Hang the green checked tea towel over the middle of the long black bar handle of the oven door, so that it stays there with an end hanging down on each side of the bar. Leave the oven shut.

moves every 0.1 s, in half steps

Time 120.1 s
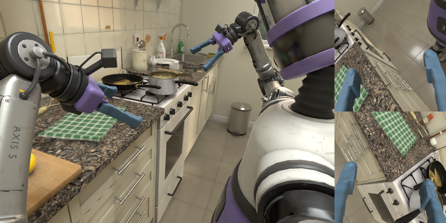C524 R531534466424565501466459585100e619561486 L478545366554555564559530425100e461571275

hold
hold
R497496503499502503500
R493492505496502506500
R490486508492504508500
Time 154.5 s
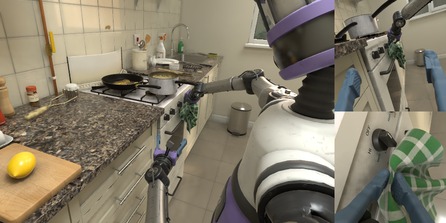C524 R537624583477566571575559469004e602560490 L510615452525483595597500475100e500623320

R493460503
R496476502
hold
R500500500
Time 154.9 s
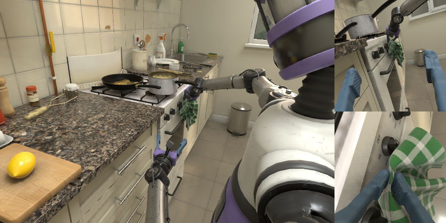C524 R536620583477566571575559469004e603559490 L510615452525483595597500475100e500623320

hold
hold
hold
hold
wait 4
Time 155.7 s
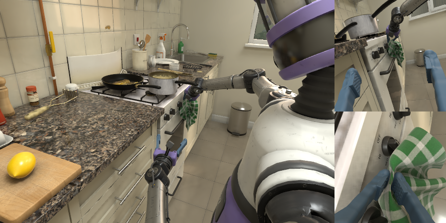C524 R536620583477566571575559469004e603559490 L510615452525483595597500475100e500623320

R498482501
R496464502
R496456502
R496456502
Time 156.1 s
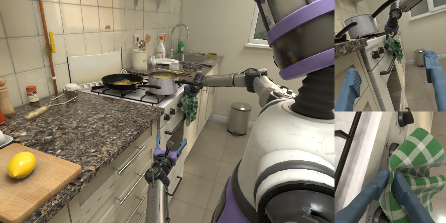C524 R536613584477566571575559469004e604558490 L510615452525483595597500475100e500623320

R496458502
R496462502
R498476501
hold
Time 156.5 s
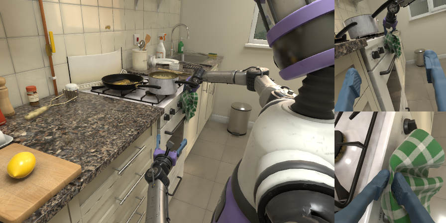C524 R535606584477566571575559469004e605557490 L510615452525483595597500475100e501623320

hold
hold
hold
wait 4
R500502500
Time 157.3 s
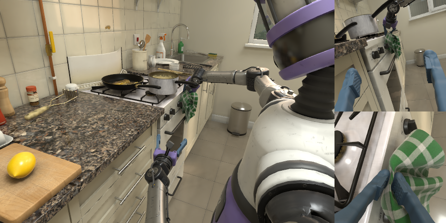C524 R535606584477566571575559469004e605557490 L510615452525483595597500475100e500623320

R500514500e497494497
R500526500
R498528501
R500532500
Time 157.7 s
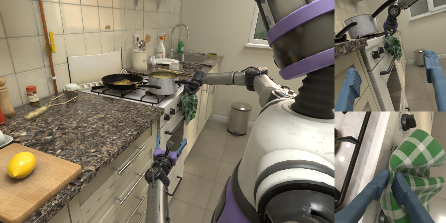C524 R535610584477566571575559469004e604556490 L510615452525483595597500475100e501623320

R500530500
R502530499
R502530499
R502532499
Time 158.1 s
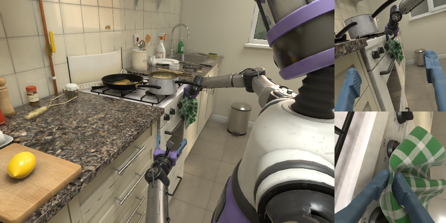C524 R536617584477566571575559469004e602558490 L510615452525483595597500475100e501623320

R504534498
R506534498
R507532497
R507530497
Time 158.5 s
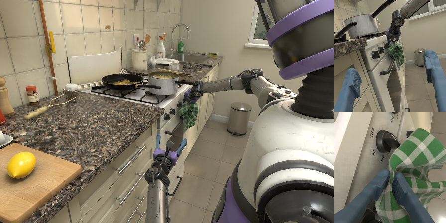C524 R536624584477566571575559469004e601560490 L510615452525483595597500475100e501623320

R506518498
R502506499
hold
hold
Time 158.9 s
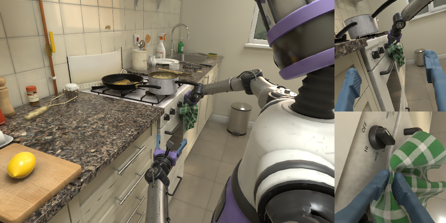C524 R537627583477566571575559469004e601560490 L510615452525483595597500475100e501623320

hold
hold
hold
hold
